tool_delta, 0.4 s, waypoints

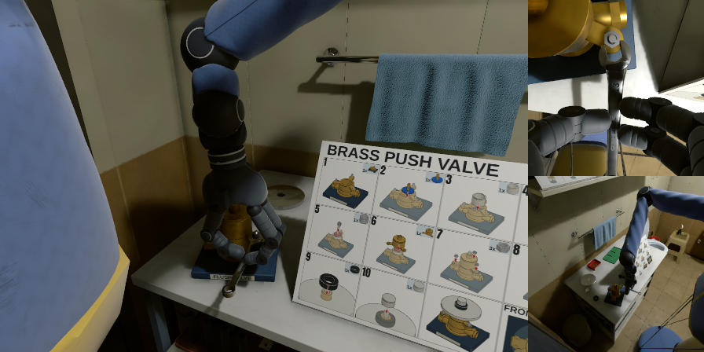R -46 389 500, 11 99 -7, 95 -12 -29, 6, tips 0 -16 159, 15 12 160, -15 12 160. Camera 1276, -2 42 91, 100 4 0

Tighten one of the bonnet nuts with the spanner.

R501487498501498520494t500505497i500497499m500495497
